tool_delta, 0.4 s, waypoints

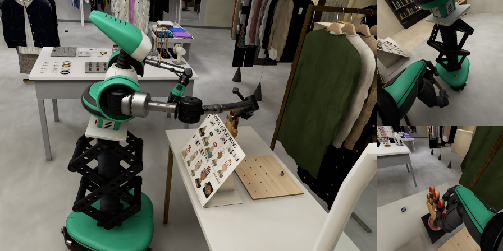R 317 721 1443, -41 86 30, 55 -3 83, 10, tips 17 29 106, 17 65 107, 6 44 67, -10 41 60, -21 41 54. L -42 815 1760, -33 94 9, 25 0 97, 26, tips 17 -18 106, 16 -75 108, 6 -43 74, -10 -40 66, -22 -39 59. Base. Camera 937, 5 48 88, 100 -10 0

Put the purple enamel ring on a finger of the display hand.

R480499533500500500497t500503499i500497499m500500500r500500499l500500500 L500501500500500500501t500500500m500500499r500500500l500500500 B500500501
